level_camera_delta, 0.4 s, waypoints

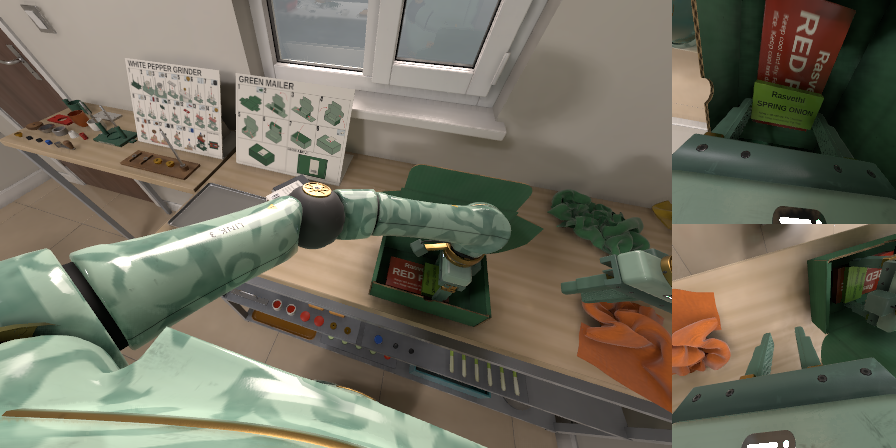R 442 407 166, -19 95 23, -92 -26 29, 31. L 249 526 244, 0 100 0, 31 0 95, 83. Base. Head 17 52. Camera 565, 0 78 62, 100 0 0

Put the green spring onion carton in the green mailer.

R500500500 L499500500500500500511 B500500500 E499500
